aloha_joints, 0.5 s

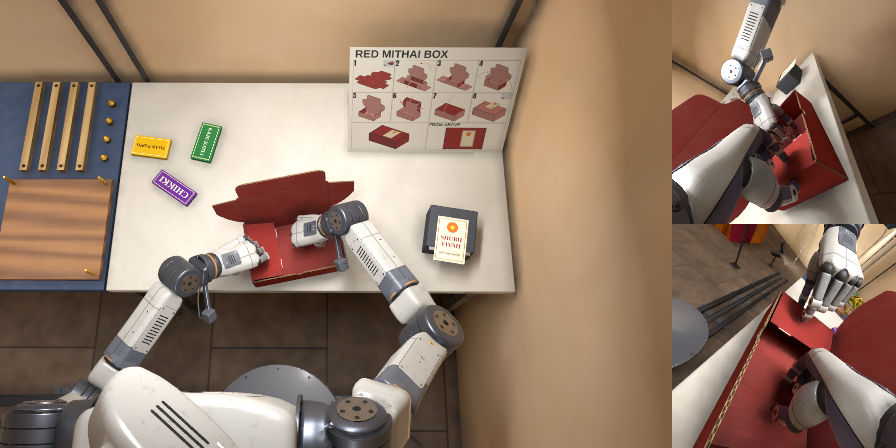R joints 32 30 -52 75 75 -62 -70, 496 -128 819, 5 -6 -100, -3 100 -6, 13, tips 15 26 124, 16 64 125, 6 43 74, -10 40 66, -22 39 59. L joints 2 16 -31 103 41 -49 -50, 445 3 875, 30 -16 -94, -30 92 -25, 18, tips 16 -23 124, 17 -68 124, 6 -44 72, -10 -40 64, -21 -39 58. Torso joints 846. Base. Camera 131 -194 2188, 29 0 -96, 0 -100 0
[0.043, 0.277, -0.547, 1.796, 0.719, -0.858, -0.867, 0.19, 0.016, -0.023, 0.124, 0.017, -0.068, 0.124, 0.006, -0.044, 0.072, -0.010, -0.040, 0.064, -0.021, -0.039, 0.058, 0.557, 0.521, -0.914, 1.315, 1.309, -1.076, -1.230, 0.13, 0.015, 0.026, 0.124, 0.016, 0.064, 0.125, 0.006, 0.043, 0.074, -0.010, 0.040, 0.066, -0.022, 0.039, 0.059, 0.846, 0.000, 0.000, 0.000]

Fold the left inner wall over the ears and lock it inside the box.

[0.069, 0.265, -0.556, 1.775, 0.703, -0.891, -0.856, 0.45, 0.015, -0.009, 0.124, 0.014, -0.091, 0.125, 0.006, -0.044, 0.074, -0.010, -0.040, 0.066, -0.021, -0.039, 0.060, 0.557, 0.509, -0.924, 1.285, 1.297, -1.071, -1.238, 0.22, 0.014, 0.027, 0.124, 0.013, 0.082, 0.127, 0.006, 0.044, 0.074, -0.010, 0.040, 0.066, -0.021, 0.039, 0.059, 0.845, 0.000, 0.000, 0.000]
